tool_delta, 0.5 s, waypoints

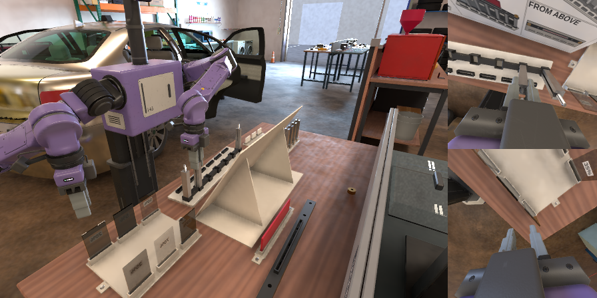R -340 386 460, 0 100 0, 43 0 -90, 30. L -95 422 724, 0 100 0, -46 0 -89, 17. Base. Camera 537, 0 45 89, 100 1 0

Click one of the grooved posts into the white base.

R500503502500500500500 L501501522500500500483 B500500500
